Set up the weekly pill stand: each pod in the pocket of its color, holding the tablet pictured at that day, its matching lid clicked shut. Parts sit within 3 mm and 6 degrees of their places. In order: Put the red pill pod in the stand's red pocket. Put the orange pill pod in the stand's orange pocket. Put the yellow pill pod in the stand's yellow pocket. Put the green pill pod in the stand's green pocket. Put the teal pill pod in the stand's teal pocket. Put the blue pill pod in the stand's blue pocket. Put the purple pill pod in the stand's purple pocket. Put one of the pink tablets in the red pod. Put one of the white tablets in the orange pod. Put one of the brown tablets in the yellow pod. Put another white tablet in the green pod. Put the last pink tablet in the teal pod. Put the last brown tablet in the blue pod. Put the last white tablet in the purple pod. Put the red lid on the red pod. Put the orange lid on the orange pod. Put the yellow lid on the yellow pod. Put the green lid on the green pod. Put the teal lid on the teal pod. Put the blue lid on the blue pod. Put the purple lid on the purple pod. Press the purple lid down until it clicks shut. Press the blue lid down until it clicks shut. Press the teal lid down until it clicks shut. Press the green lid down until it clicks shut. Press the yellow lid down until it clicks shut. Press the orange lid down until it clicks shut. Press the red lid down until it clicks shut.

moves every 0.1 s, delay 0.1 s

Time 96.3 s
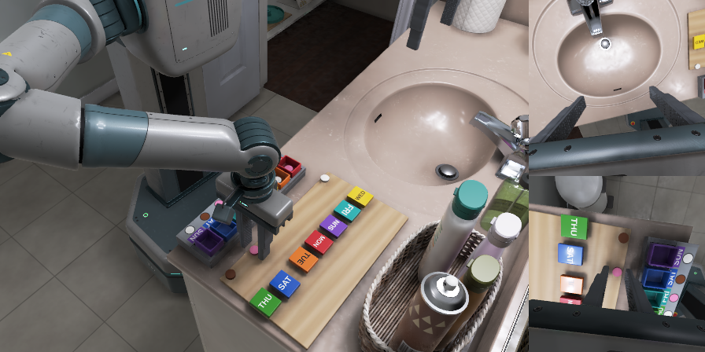C547 R493677366500600500422500562032e413581353 L586622468500600500430500428128e596574550

R499500500
hold
R499500500500500500483
hold
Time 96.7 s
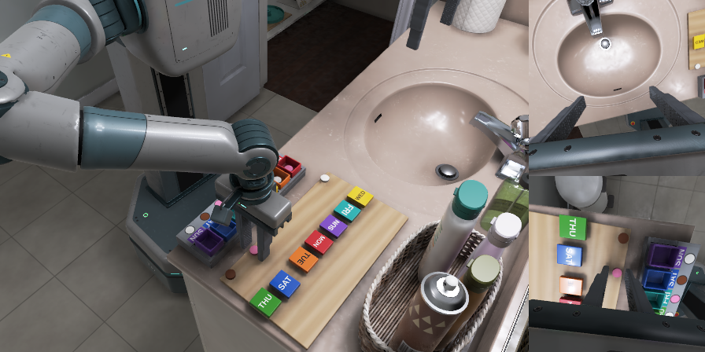C547 R493677366500600500422500563031e413582353 L586622468500600500430500428128e596574550

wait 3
R499499501500500500497
hold
hold
R500494501
R500487501e502491502
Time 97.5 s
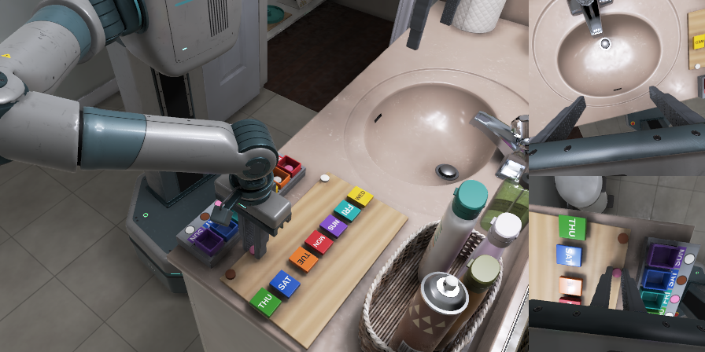C547 R493677366500600500422500563018e413582353 L586622468500600500430500428128e596574550

R498474504
R495465510
R487467526
R480476540
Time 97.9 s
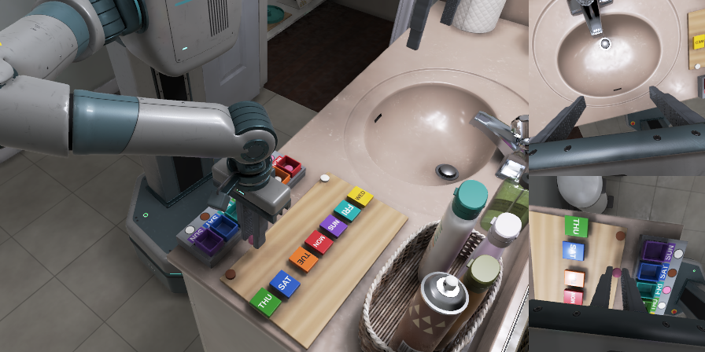C547 R492667369501600500422500563018e410576354 L586622468500600500430500428128e596574550

R478492544500499501500e494491503
R481506538e500497501
R488514524
R495515512
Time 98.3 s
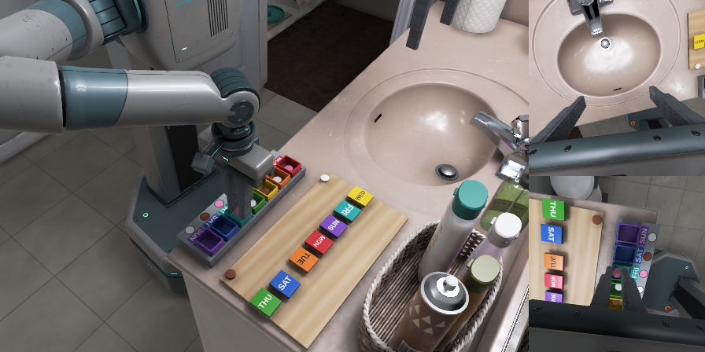C547 R485668383500600500421500562018e409574355 L586622468500600500430500428128e596574550

R498510504
hold
hold
hold
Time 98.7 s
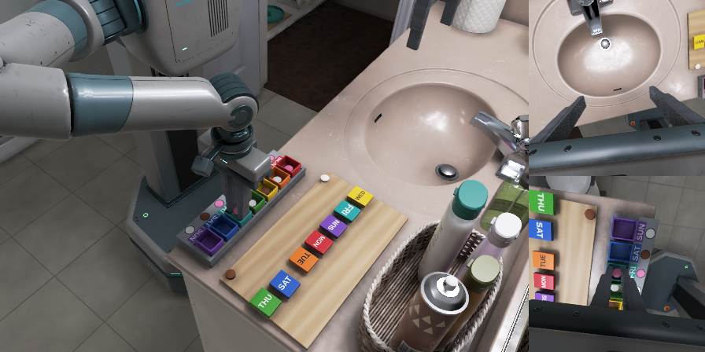C547 R485669384500600500421500562018e410575355 L586622468500600500430500428128e596574550

hold
R499500500500500499536
hold
hold
hold
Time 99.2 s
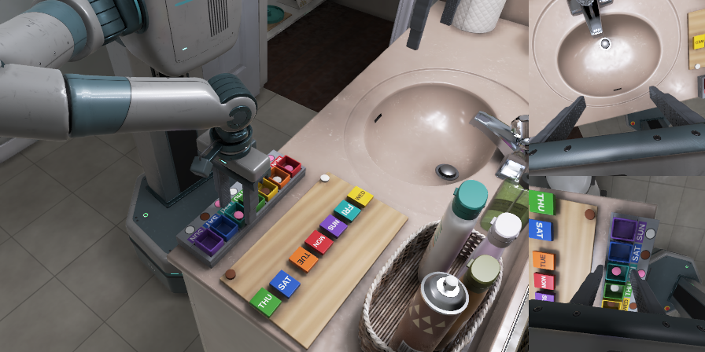C547 R485670384500600500421500562054e409576354 L586622468500600500430500428128e596574550

R500498501
R500496501
R500493501
R499494501
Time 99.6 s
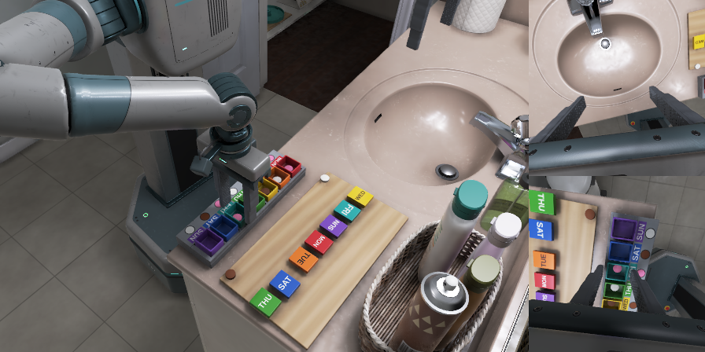C547 R485669384500600500421500562054e409575355 L586622468500600500430500428128e596574550

R499496500
hold
hold
hold
R499499501500500500460
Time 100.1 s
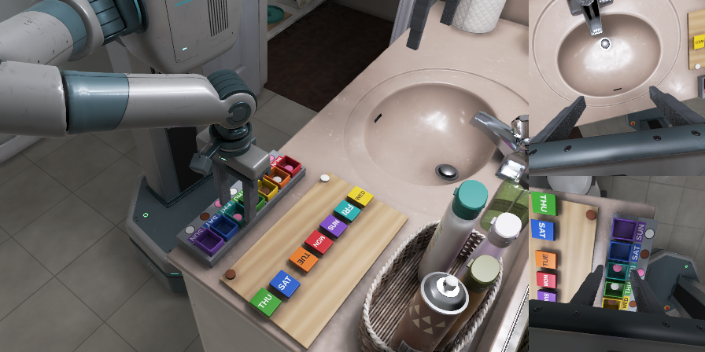C547 R485668384500600500421500562054e408575355 L586622468500600500430500428128e596574550

R499499501500500500460
R499499501500500500460
R499499501500500500485
R499500501
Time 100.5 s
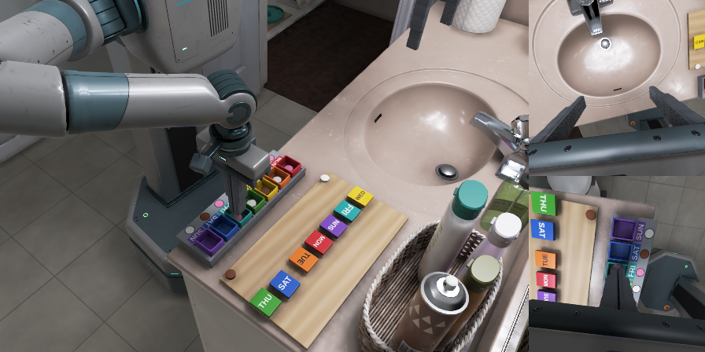C547 R485668384500600500421500562000e408575355 L586622468500600500430500428128e596574550

R499505501
R499510500
R499513500
R499513500
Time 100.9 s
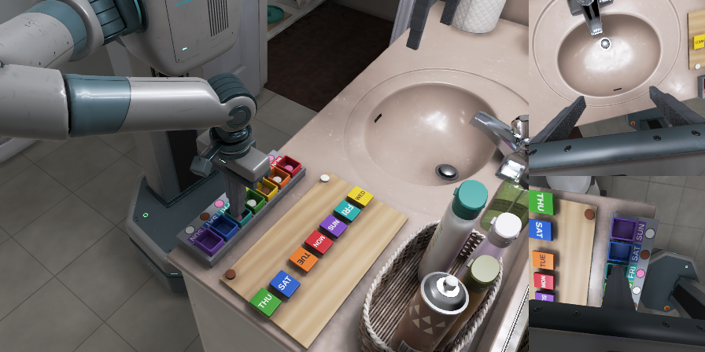C547 R485671384500600500421500562000e409576354 L586622468500600500430500428128e596574550

R499510500
R499506500
R500502501
R501501502
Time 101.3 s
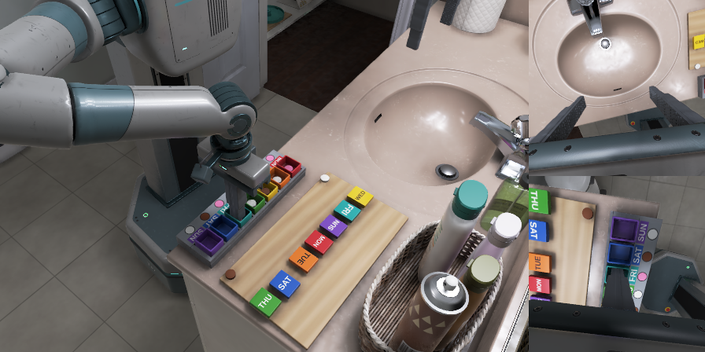C547 R484673383500600500421500562000e409578354 L586622468500600500430500428128e596574550

R501501503
R501500503
R500495503
R500488502500500500500e503491503
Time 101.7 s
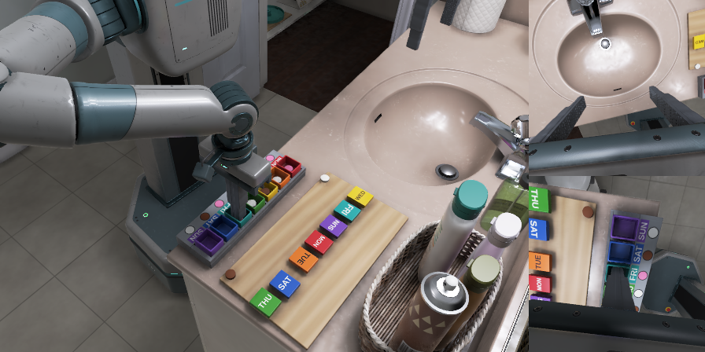C547 R485673384500600500422500562000e410578354 L586622468500600500430500428128e596574550

R500483501
R499484501500500500540
R499489501500500500540
R499495500500500500540
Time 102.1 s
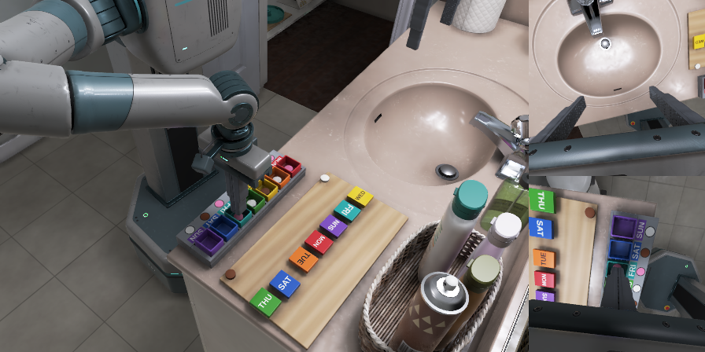C547 R485668384500600500421500562031e410574355 L586622468500600500430500428128e596574550

R500498500500500500523
hold
R499499501
hold
hold
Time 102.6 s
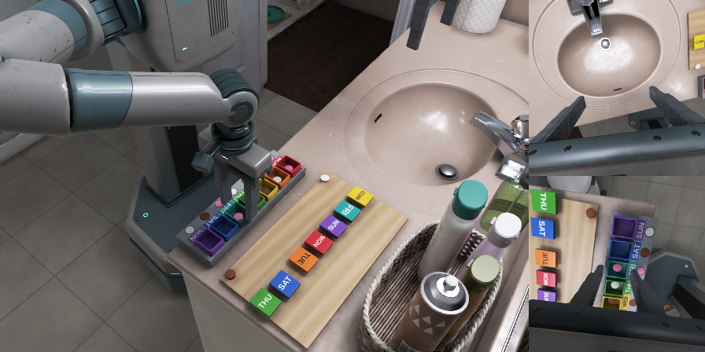C547 R485668384500600500421500562054e409574355 L586622468500600500430500428128e596574550

hold
R500493501
R499487498
R498486482
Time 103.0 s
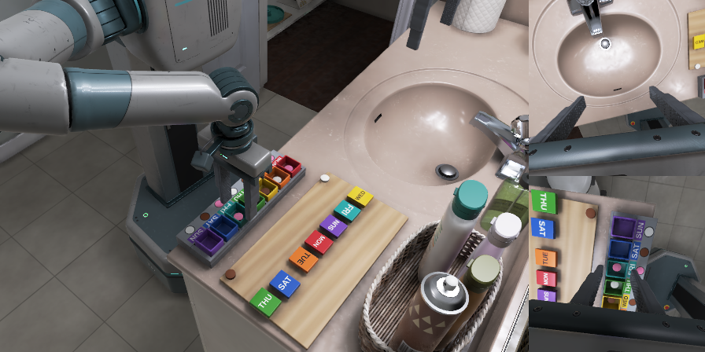C547 R485666384500600500422500562054e409573355 L586622468500600500430500428128e596574550

R496490463
R494495446
R493499438500500500478e482511498
R493507439e487511498
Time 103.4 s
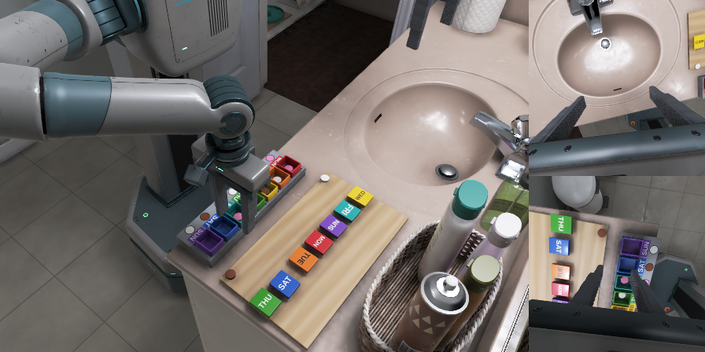C547 R484664368500600501422500562054e402576355 L586622468500600500430500428128e596574550

R494513447
R495518466
R497517483
R499512495
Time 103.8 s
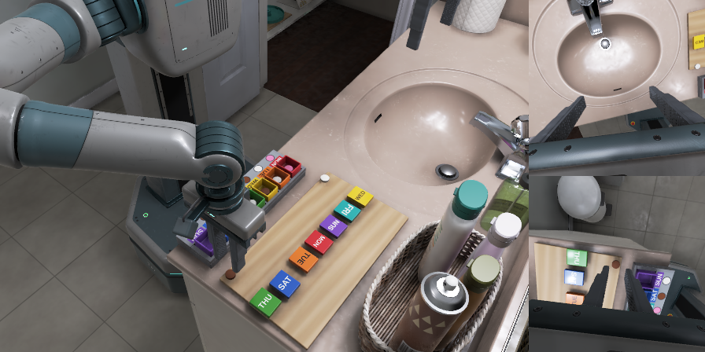C547 R482669353500600501422499562032e400580354 L586622468500600500430500428128e596574550

hold
hold
hold
hold
R499505501
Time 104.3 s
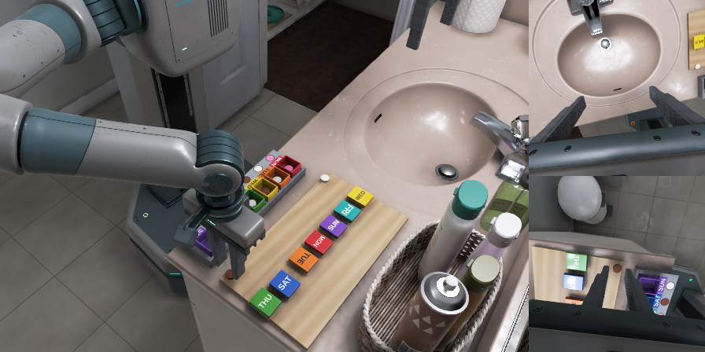C547 R482671353500600500422500562032e400581354 L586622468500600500430500428128e596574550

R500511501
R500516501
R500515501
R499510501
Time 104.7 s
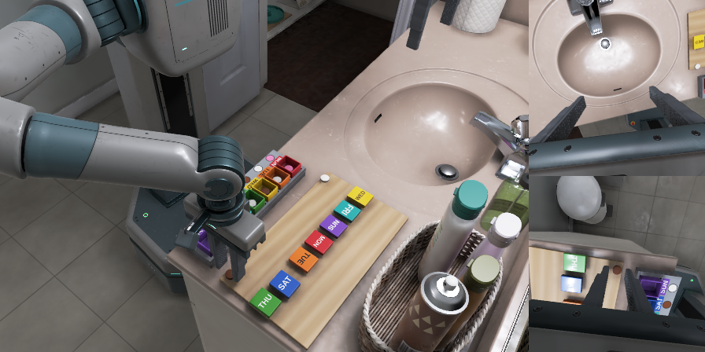C547 R482675353500600500421500562032e401583353 L586622468500600500430500428128e596574550

R499505501
R499502501
hold
hold
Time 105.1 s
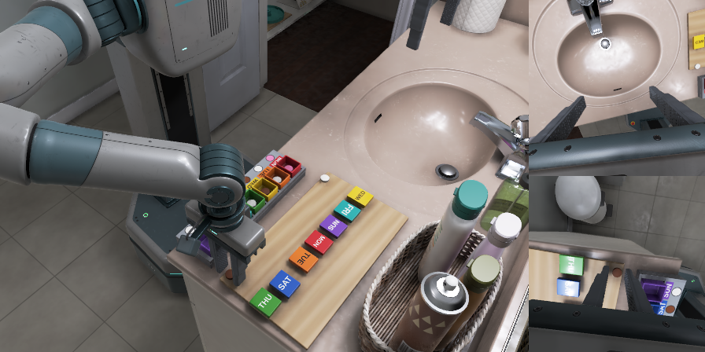C547 R482677353500600500422500562032e401584353 L586622468500600500430500428128e596574550

R500499501500501500483
hold
hold
hold
